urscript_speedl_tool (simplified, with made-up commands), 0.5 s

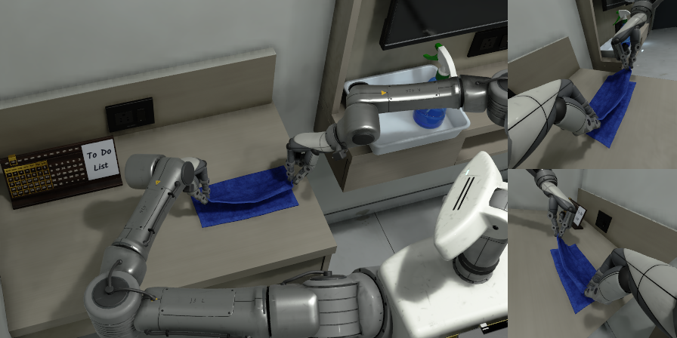R 173 1531 1114, -18 94 -29, -85 0 53, 0, tips 18 45 134, 18 58 136, 7 48 68, -11 47 60. L -43 1530 1050, 32 94 -13, -37 0 -93, 0, tips 17 -44 135, 18 -56 136, 7 -49 68, -11 -46 60. Camera 1613, 4 80 60, 100 -5 0

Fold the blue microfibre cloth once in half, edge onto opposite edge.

right: speedl(in_tool([0.000, 0.000, 0.000, 0.00, 0.00, 0.00]), a=5)
right: rq_move(255)
right: set_thumb([0.000, 0.000, 0.000])
right: set_index([0.000, 0.000, 0.000])
right: set_middle([0.000, 0.000, 0.000])
right: set_ring([0.000, 0.000, 0.000])
left: speedl(in_tool([0.000, 0.000, 0.000, 0.00, 0.00, 0.00]), a=5)
left: rq_move(255)
left: set_thumb([0.000, 0.000, 0.000])
left: set_index([0.000, 0.000, 0.000])
left: set_middle([0.000, 0.000, 0.000])
left: set_ring([0.000, 0.000, 0.000])
